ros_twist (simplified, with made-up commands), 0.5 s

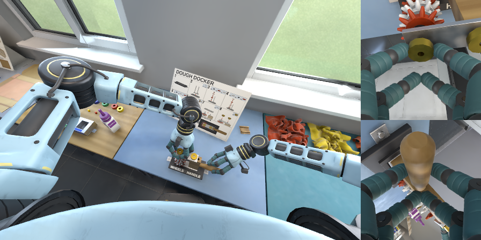R 289 -134 100, -27 78 -57, -74 21 64, 20, tips 18 -20 131, 19 17 131, -19 6 130, -19 -5 131. L 308 23 186, -32 16 -94, -44 -90 0, 23, tips 19 19 131, 19 -19 131, -19 -7 127, -19 8 127. Base. Camera 126 3 703, 56 4 -83, 6 -100 0

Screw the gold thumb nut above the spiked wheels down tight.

right_twist: {linear: {x: 0.000, y: 0.000, z: 0.000}, angular: {x: 0.00, y: 0.00, z: 0.00}}
right_gripper: {position: 0.005}
right_thumb: {thumb_x: 0.000, thumb_y: 0.000, thumb_z: 0.000}
right_index: {index_x: 0.000, index_y: 0.000, index_z: 0.000}
right_middle: {middle_x: 0.000, middle_y: 0.000, middle_z: 0.000}
right_ring: {ring_x: 0.000, ring_y: 0.000, ring_z: 0.000}
left_twist: {linear: {x: 0.028, y: 0.010, z: 0.000}, angular: {x: 0.00, y: 0.01, z: -2.14}}
left_gripper: {position: 0.008}
left_thumb: {thumb_x: 0.000, thumb_y: 0.000, thumb_z: 0.000}
left_index: {index_x: 0.000, index_y: 0.000, index_z: 0.000}
left_middle: {middle_x: 0.000, middle_y: 0.000, middle_z: 0.000}
left_ring: {ring_x: 0.000, ring_y: 0.000, ring_z: 0.000}
cmd_vel: {linear: {x: 0.000, y: 0.000}, angular: {z: 0.000}}
